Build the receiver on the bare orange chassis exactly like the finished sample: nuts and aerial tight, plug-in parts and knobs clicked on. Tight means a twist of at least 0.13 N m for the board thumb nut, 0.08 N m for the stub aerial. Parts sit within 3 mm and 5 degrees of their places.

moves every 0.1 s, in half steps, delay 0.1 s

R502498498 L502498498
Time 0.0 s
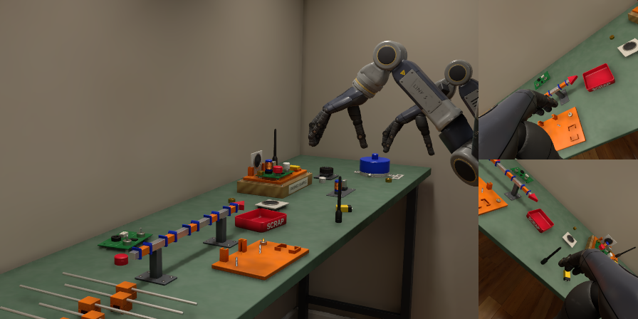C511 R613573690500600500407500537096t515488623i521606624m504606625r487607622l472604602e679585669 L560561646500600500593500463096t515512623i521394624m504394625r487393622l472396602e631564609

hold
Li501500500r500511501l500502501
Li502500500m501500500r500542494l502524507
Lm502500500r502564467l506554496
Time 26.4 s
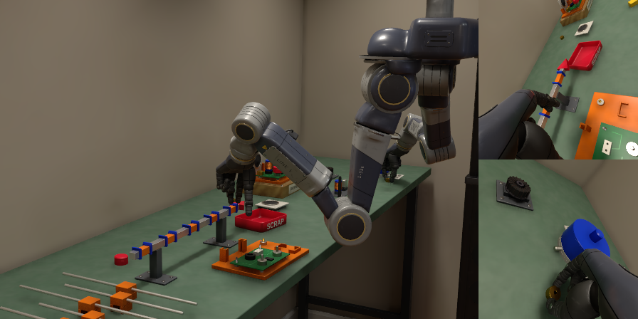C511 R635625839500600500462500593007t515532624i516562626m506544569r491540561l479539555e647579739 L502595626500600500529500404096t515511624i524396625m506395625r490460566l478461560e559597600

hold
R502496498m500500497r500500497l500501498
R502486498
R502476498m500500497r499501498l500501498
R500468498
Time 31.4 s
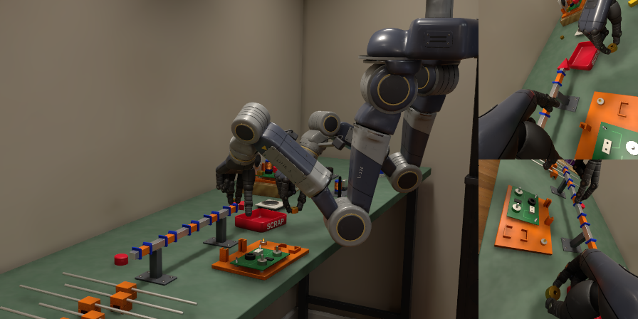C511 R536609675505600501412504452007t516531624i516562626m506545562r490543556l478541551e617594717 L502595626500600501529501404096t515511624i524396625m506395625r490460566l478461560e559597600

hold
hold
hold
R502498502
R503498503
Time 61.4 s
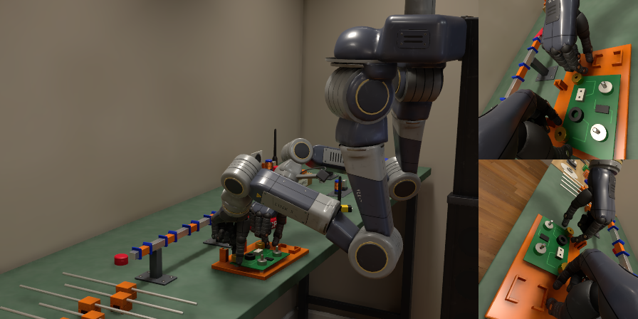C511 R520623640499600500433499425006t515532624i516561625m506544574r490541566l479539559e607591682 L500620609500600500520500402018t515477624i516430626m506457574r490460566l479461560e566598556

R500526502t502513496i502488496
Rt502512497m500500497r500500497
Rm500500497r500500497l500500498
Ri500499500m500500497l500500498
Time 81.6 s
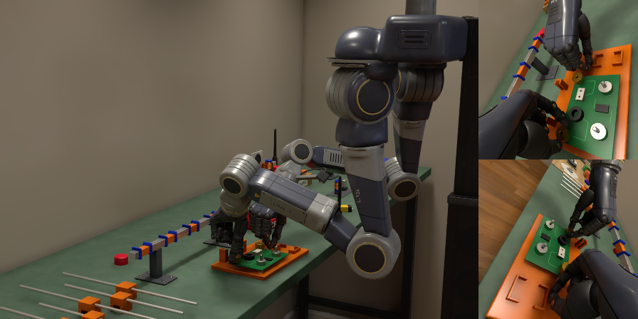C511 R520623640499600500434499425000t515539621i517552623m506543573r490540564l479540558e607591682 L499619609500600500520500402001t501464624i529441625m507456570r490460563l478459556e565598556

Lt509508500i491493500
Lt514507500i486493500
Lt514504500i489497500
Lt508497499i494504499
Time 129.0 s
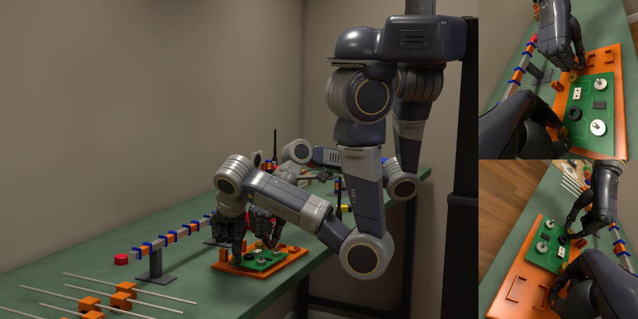C511 R520623640499600500434499425000t515539621i517552623m506543573r490540564l479540558e606591682 L499620609499600500509500400006t517468624i515438626m506455563r490457556l478459551e561599555

L500500500500508498500
L500500500500508500500t496471487i506532484
L502500498500506500500
L502500498500506500500
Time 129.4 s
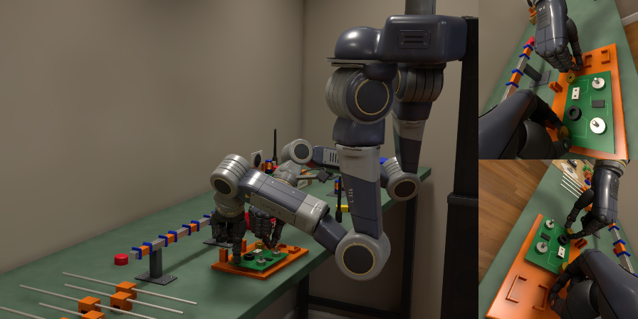C511 R520623640499600500434499425000t515539621i517552623m506543573r490540564l479540558e606591682 L499620609500600500504500400006t517468624i515438626m506455563r490457556l478459551e560599554

L500500500500506500500
L500500500500506500500
L500500498500508500500
L500500498500508498500
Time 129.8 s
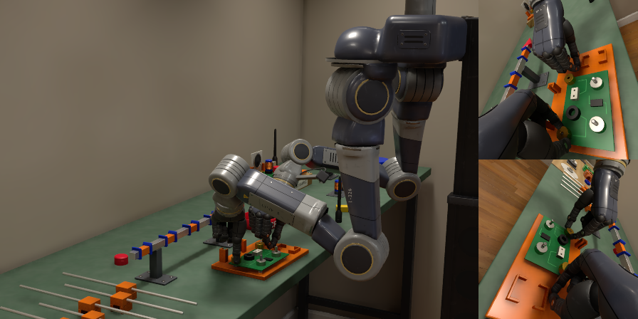C511 R520623640499600500434499425000t515539621i517552623m506543573r490540564l479540558e606591682 L499620609500600500500500400006t517468624i515438626m506455563r490457556l478459551e558599554

L500500500500506498500
L500500500500506500500
hold
hold
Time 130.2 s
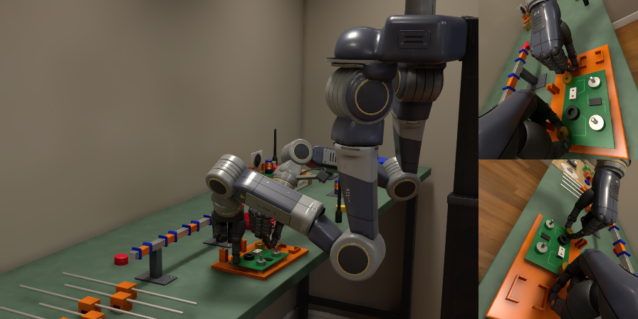C511 R520623640499600500434499425000t515539621i517552623m506543573r490540564l479540558e606591682 L499620609500600500496500400006t517468624i515438626m506455563r490457556l478459551e557599554

Lt495471488
hold
hold
hold
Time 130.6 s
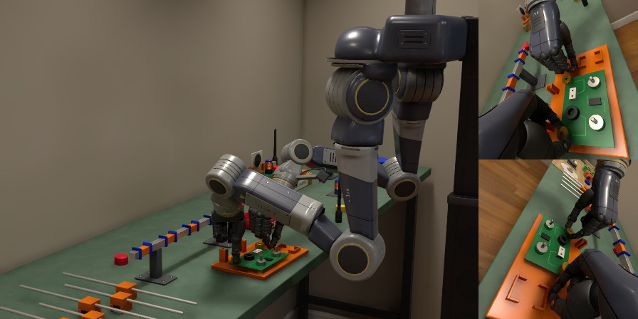C511 R520623640499600500434499425000t515539621i517552623m506543573r490540564l479540558e606591682 L499620609500600500496500400007t516468624i515438626m506455563r490457556l478459551e557599554

hold
R500498502t500493503i498510503 Lt497484495i503517494
R500468500t500489503i498513503r500500501 Lt500499500i500500501
R492442490498508500500t500489501i499513501m500500501l500499501 Lt500501500i500498500
R487434480500516500500t500491500i500509500 L502500498t499502500i500497500
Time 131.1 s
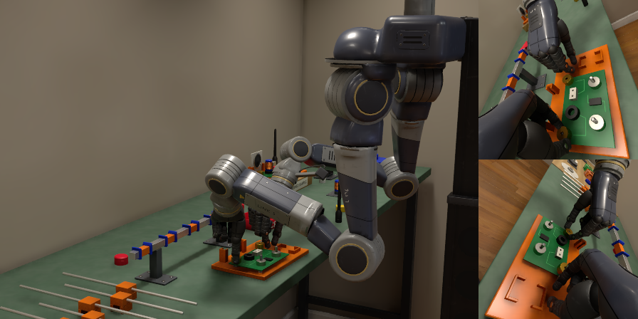C511 R519619640500600500433500426007t515531624i515563625m506543573r490540565l479540558e603590684 L499620609500600500496500400009t518470625i515437626m506455563r490457556l478459551e557599554

R484456475500524500500t500494500i500506500m500500501r500500501 Lt499503499i500497499
R482482475500532500500 L502498498t499505499i500495499m500500502r500501502l500501501
R482506473500532500500 L507486496500504500500t499504500m500500504r500500504l501503503
R481524471500528502500 L515474495500510500500m500501504r500501504l500502505
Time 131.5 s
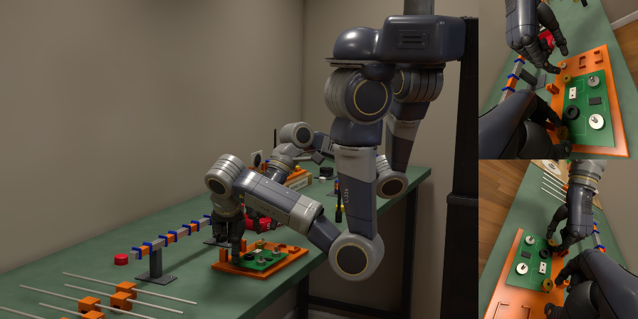C511 R515611635501600500420500441018t515524624i515570625m506543574r490540566l478539559e598591681 L499619609500600500495500400015t516474624i515433625m506455564r490458557l478459551e557599554

R487540480500516502500 L517478494500520500500i500499500m500501507r500502507
R496548491e517510482 L517486492500530500500t499500500i500501500m500501506l500500502
R499532496 L517494494500534500500t499499500m500499504r500501504l500499503
L517498494500532500500m500500502r500500502
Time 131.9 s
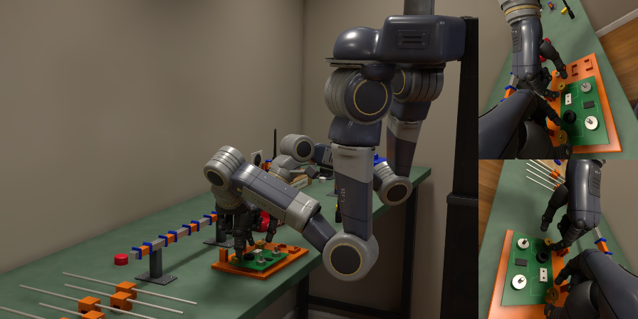C511 R513620631500600500414500449019t515523624i515570625m506543574r490540566l478539559e600594677 L502615607500600500478500402017t516475624i515431625m506457571r490460564l478461556e552599553

R502500500500500500500 L519506494500524500500m500500502
L517514492500514500500m500500502r500500501l501500501
L511512495m500500502
Ll501500501
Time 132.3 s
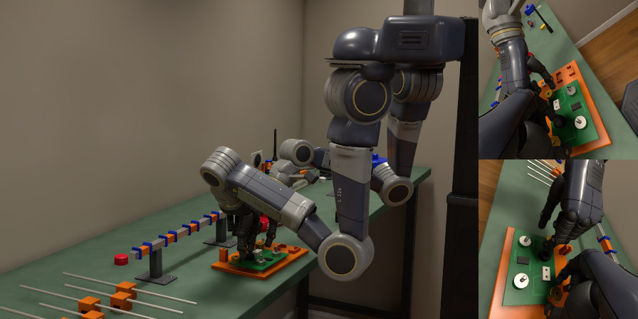C511 R513620631500600500414500449019t515523624i515570625m506543574r490540566l478539559e600594677 L506617606500600500463500407016t515475624i515432625m506456573r490460566l478460558e553599553

L502500500500500500500l500501501
hold
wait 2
R502500502 L504500499
R502502502
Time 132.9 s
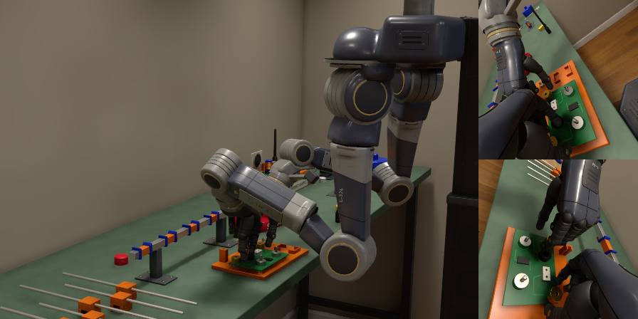C511 R513620631500600500414500449019t515523624i515570625m506543574r490540566l478539559e600594677 L506617606500600500463500407016t515475624i515432625m506457574r490460566l478461559e553599553

hold
hold
Lt500496500i500503500
Lt500495500i500504500
hold
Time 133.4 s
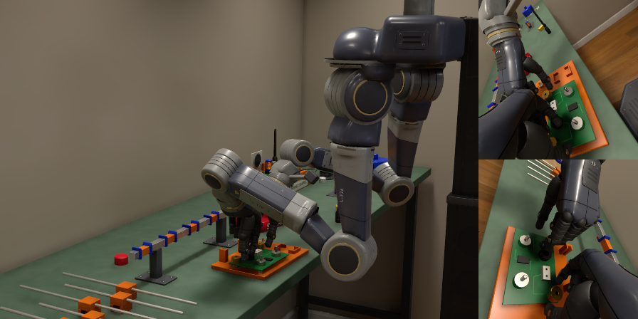C511 R513620631500600500414500449019t515523624i515570625m506543574r490540566l478539559e601594677 L506617606500600500463500407013t515473624i515433625m506457574r490460566l478461559e553599553

Ri499501500 Lt500496500i500504500
Lt500496500i500504500
Li500504500
Lt501493498i501507498m500500499r500500499
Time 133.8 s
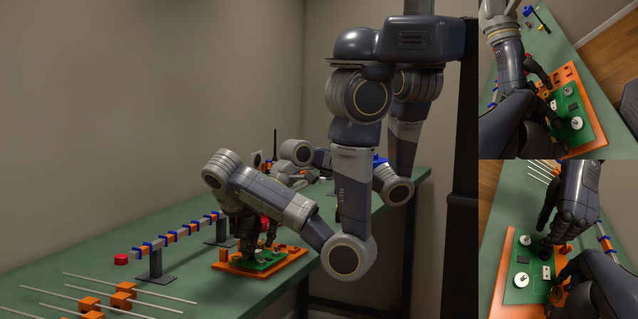C511 R513620631500600500414500449019t515523624i515570625m506543574r490540566l478539559e601594677 L506617606500600500463500407006t515468624i516438625m506456574r490460566l478461559e553599553

Lt500499500i500501500m499500500r500501500
L502500498t500492498i501508498m500500499r500500499l501500499
L502508500t501485495i502514495m500500497r500500497l501500497
L502516500t499502501i499498501m500500501r500500501l501500500
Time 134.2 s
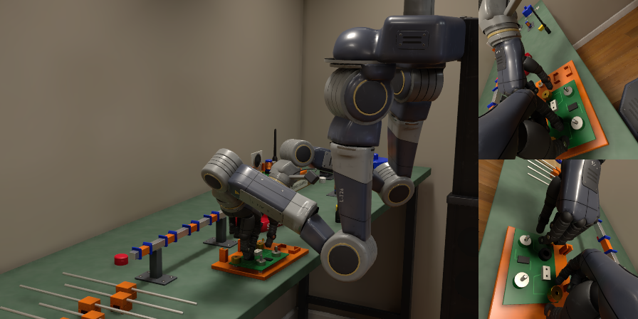C511 R513620631500600500414500449019t515523624i515570625m506543574r490540566l478539559e601594677 L506617606500600500463500407000t516462623i516444624m506456574r490460565l479461559e554599553

L502512500t499507502i499493502r500500501l500500501
Lm500500502
hold
Ri500501500
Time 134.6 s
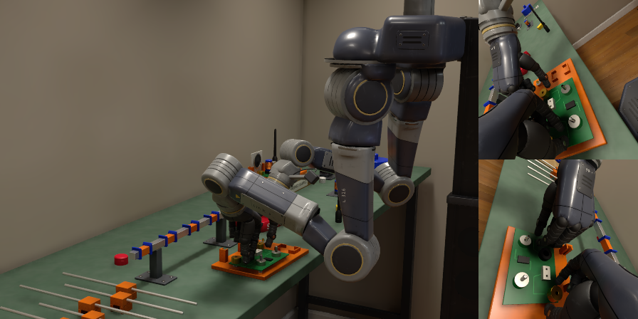C511 R513620631500600500414500449019t515523624i515570625m506543574r490540566l478539559e601594677 L506619606500600500463500407002t515466624i516440625m506456574r490460566l479461559e555599553

L502500500
L502506500
L502510500
L502512500
